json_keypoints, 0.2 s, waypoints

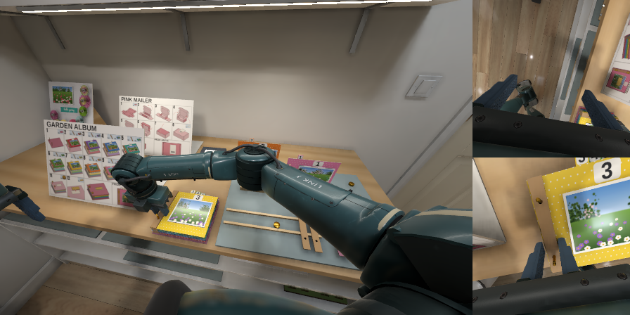R 488 101 51, 10 -6 -99, -50 -86 0, 24. L 375 326 218, 9 15 -98, 86 -51 0, 108. Base. Camera 111 -30 511, 75 -27 -61, -34 -94 0
{"right": {"points": [476.4, 108.3, 169.9, 499.0, 120.2, 50.6, 476.8, 82.3, 50.7]}, "left": {"points": [364.5, 308.0, 336.5, 430.0, 293.5, 218.2, 319.7, 358.5, 218.5]}, "base": [0.0, 0.0, 0.000]}

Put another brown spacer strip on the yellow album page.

{"right": {"points": [476.4, 108.3, 170.9, 501.5, 124.5, 51.6, 474.3, 78.0, 51.7]}, "left": {"points": [364.4, 308.2, 336.5, 430.0, 293.6, 218.3, 319.7, 358.6, 218.4]}}
